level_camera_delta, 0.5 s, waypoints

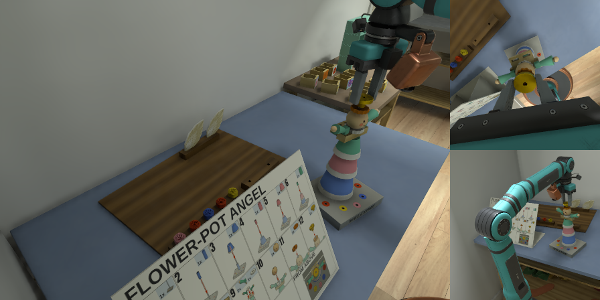R 314 278 599, 0 100 0, 92 0 40, 40. Base. Camera 586, 0 58 81, 100 -1 0

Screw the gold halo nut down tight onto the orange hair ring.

R500500500500548500490
